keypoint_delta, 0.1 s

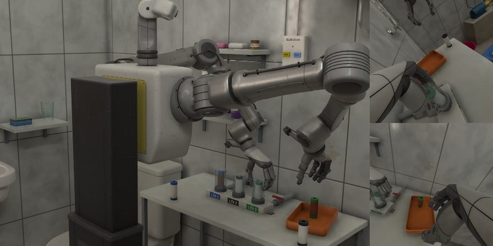R 408 462 1456, -22 92 32, 78 -3 62, 58, tips 13 14 134, 25 88 135, 6 88 135, -11 88 132. L 295 576 1715, 0 100 0, -77 0 64, 44, tips 14 -20 134, 25 -80 136, 6 -80 135, -11 -74 131. Base. Camera 1458, 0 19 98, 100 -1 0

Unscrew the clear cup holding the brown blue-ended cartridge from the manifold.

R499499502497501497503500502t500500500i500500500m500500500r500500500 L502499502510500491485501508t500479496i499512498m500507498r500499500 B500500500
